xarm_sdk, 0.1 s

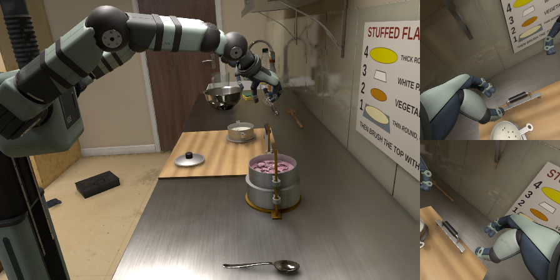R 705 -89 215, 1 38 -92, 100 -4 0, 33, tips 13 16 105, 20 62 105, 6 62 105, -8 34 55. L 709 102 222, -1 -38 -93, -100 4 -1, 34, tips 12 -16 104, 20 -63 106, 5 -63 105, -8 -34 55. Base. Camera 441 -927 418, 10 93 -35, 99 -14 -9
right.set_servo_cartesian([705.4, -88.8, 215.0, -179.9, -22.4, 87.9])
right.set_gripper_position(352)
right.move_thumb(12.8, 16.3, 104.5)
right.move_index(19.8, 62.2, 105.3)
right.move_middle(5.9, 62.4, 105.1)
right.move_ring(-8.4, 33.6, 55.4)
left.set_servo_cartesian([709.0, 102.2, 221.7, -179.6, -22.1, -92.2])
left.set_gripper_position(356)
left.move_thumb(12.1, -16.3, 104.0)
left.move_index(19.6, -62.5, 105.5)
left.move_middle(5.3, -62.6, 105.1)
left.move_ring(-8.3, -33.8, 55.0)
base.move(0.0, 0.0, 0.0)

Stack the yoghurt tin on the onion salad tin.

right.set_servo_cartesian([705.2, -90.0, 215.1, -179.9, -22.6, 87.8])
right.set_gripper_position(350)
right.move_thumb(12.0, 16.5, 104.6)
right.move_middle(5.8, 62.5, 105.1)
right.move_ring(-8.4, 33.6, 55.5)
left.set_servo_cartesian([708.3, 101.5, 221.9, -179.6, -22.0, -92.2])
left.set_gripper_position(358)
left.move_thumb(12.3, -16.0, 104.0)
left.move_index(19.6, -62.7, 105.5)
left.move_middle(5.2, -62.2, 105.0)
left.move_ring(-8.3, -33.8, 55.1)
base.move(3.5, 37.7, 3.0)
